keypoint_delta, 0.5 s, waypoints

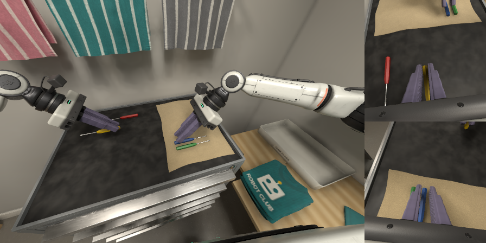R -11 370 288, -62 77 -18, -28 0 96, 18. L -263 348 320, 61 77 18, 28 0 -96, 13. Base. Head -8 45. Camera 1373, 0 71 71, 100 0 0

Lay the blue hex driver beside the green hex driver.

R518481502511508499508508507 L597498490499499503502499495 B500500500 E500499
